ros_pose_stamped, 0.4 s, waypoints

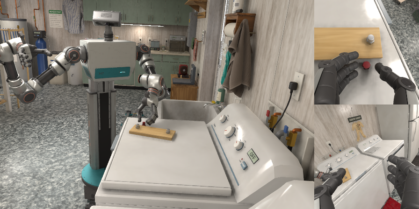R 462 -511 488, 95 29 -14, 26 -94 -21, 89, tips 0 -54 145, 23 53 147, 0 53 147, -23 53 147. L 686 -50 172, 35 -49 -80, -81 -59 0, 34, tips 0 27 145, 23 -25 147, 0 -25 147, -23 -25 147. Base. Camera 1775 -671 678, -80 51 -31, 52 85 5
right_pose: {position: {x: 0.4624, y: -0.5110, z: 0.4876}, orientation: {x: -0.754, y: -0.033, z: -0.635, w: 0.168}}
right_gripper: {position: 0.0892}
right_thumb: {thumb_x: 0.0000, thumb_y: -0.0544, thumb_z: 0.1453}
right_index: {index_x: 0.0230, index_y: 0.0525, index_z: 0.1468}
right_middle: {middle_x: 0.0000, middle_y: 0.0525, middle_z: 0.1468}
right_ring: {ring_x: -0.0230, ring_y: 0.0525, ring_z: 0.1468}
left_pose: {position: {x: 0.6863, y: -0.0503, z: 0.1719}, orientation: {x: 0.847, y: -0.428, z: 0.282, w: 0.144}}
left_gripper: {position: 0.0337}
left_thumb: {thumb_x: 0.0000, thumb_y: 0.0268, thumb_z: 0.1448}
left_index: {index_x: 0.0230, index_y: -0.0252, index_z: 0.1468}
left_middle: {middle_x: 0.0000, middle_y: -0.0246, middle_z: 0.1469}
left_ring: {ring_x: -0.0230, ring_y: -0.0252, ring_z: 0.1466}
base: {forward: 0.0000, left: 0.0000, turn_left: 0.000}

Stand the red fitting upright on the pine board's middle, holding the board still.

right_pose: {position: {x: 0.4624, y: -0.5112, z: 0.4875}, orientation: {x: -0.754, y: -0.033, z: -0.635, w: 0.168}}
right_gripper: {position: 0.0896}
right_thumb: {thumb_x: 0.0000, thumb_y: -0.0543, thumb_z: 0.1455}
right_index: {index_x: 0.0230, index_y: 0.0529, index_z: 0.1468}
right_middle: {middle_x: 0.0000, middle_y: 0.0529, middle_z: 0.1468}
right_ring: {ring_x: -0.0230, ring_y: 0.0529, ring_z: 0.1468}
left_pose: {position: {x: 0.6888, y: -0.0544, z: 0.1675}, orientation: {x: 0.844, y: -0.432, z: 0.283, w: 0.145}}
left_gripper: {position: 0.0309}
left_thumb: {thumb_x: 0.0000, thumb_y: 0.0248, thumb_z: 0.1448}
left_index: {index_x: 0.0230, index_y: -0.0222, index_z: 0.1468}
left_middle: {middle_x: 0.0000, middle_y: -0.0216, middle_z: 0.1469}
left_ring: {ring_x: -0.0230, ring_y: -0.0222, ring_z: 0.1466}
base: {forward: -0.0007, left: 0.0005, turn_left: 0.001}
